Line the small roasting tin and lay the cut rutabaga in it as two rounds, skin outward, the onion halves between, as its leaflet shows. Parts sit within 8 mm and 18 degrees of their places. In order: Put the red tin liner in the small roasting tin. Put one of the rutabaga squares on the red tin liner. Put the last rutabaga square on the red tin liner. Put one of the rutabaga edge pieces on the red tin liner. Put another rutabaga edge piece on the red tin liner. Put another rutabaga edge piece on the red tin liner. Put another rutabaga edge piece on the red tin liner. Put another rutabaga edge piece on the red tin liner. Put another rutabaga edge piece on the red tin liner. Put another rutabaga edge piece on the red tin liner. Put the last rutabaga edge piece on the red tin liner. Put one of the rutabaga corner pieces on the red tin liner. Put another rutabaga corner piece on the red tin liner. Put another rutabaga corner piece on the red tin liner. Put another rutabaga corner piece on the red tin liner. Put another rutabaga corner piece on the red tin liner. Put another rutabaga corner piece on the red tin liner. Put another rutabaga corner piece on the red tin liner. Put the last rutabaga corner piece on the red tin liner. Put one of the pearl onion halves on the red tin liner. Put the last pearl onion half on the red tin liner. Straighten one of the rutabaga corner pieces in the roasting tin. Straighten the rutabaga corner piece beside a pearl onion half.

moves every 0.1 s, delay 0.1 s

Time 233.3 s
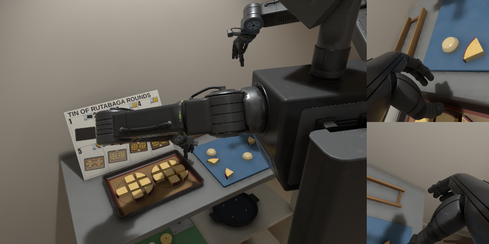C531 R551586511500600500486500599081t513490603i518589604m503590605r489590602l476588586e627533462 L499674476500600500463500407036t513485605i520436605m505436605r491466555l482467549e450592403

L544502503500524500500
L544504503500523500500
L544505504500523500500
L542506503500522500500
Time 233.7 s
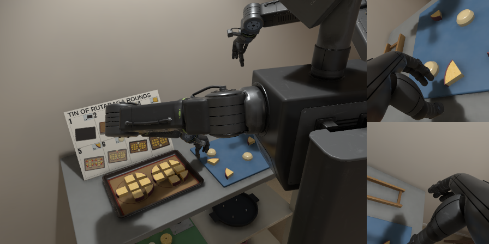C531 R551586511500600500486500599081t513490603i518589604m503590605r489590602l476588586e626533462 L511674478500600500442500418036t513485605i520436605m505436605r491466555l482467550e454592412

L537506503500520500500
L530505502500515500500
L519503501501510500500
hold
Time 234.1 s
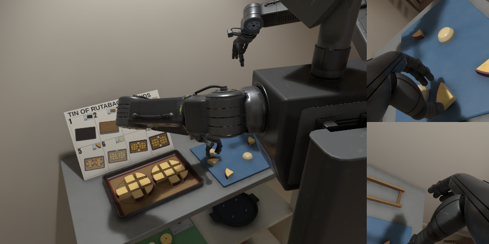C531 R551586511500600500486500599081t513490603i518589604m503590605r489590602l476588586e626533462 L524677479500600500424500435036t513485605i520436605m505436605r491466555l482467550e460592422

hold
L501499499500500500500
L501499499
hold
L502504499t500504500i500496500m500496500
